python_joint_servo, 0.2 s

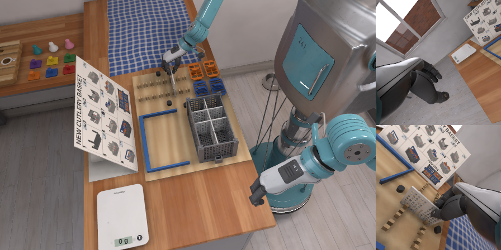R joints 57 62 -85 99 21 -46 76, 510 -349 91, 14 -2 -99, 98 -13 14, 1, tips 15 38 125, 21 54 127, 4 54 126. L joints 87 73 -63 105 76 -80 30, 480 390 393, 0 0 -100, -100 1 0, 40, tips 15 -19 124, 21 -74 125, 4 -74 125. Torso joints 495. Base. Camera 706 564 1027, -15 -54 -83, -94 34 -5
right.servo_j([0.998, 1.079, -1.486, 1.733, 0.373, -0.796, 1.328])
right.gripper.move(0.001)
right.move_thumb(0.015, 0.038, 0.125)
right.move_index(0.021, 0.054, 0.127)
right.move_middle(0.004, 0.054, 0.126)
left.servo_j([1.524, 1.272, -1.108, 1.829, 1.326, -1.396, 0.523])
left.gripper.move(0.040)
left.move_thumb(0.015, -0.019, 0.124)
left.move_index(0.021, -0.074, 0.125)
left.move_middle(0.004, -0.074, 0.125)
torso.move(0.495)
base.move(0.000, 0.000, 0.000)

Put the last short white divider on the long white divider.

right.servo_j([1.000, 1.081, -1.485, 1.736, 0.376, -0.799, 1.326])
right.gripper.move(0.000)
right.move_thumb(0.017, 0.054, 0.118)
right.move_index(0.020, 0.044, 0.122)
right.move_middle(0.004, 0.051, 0.123)
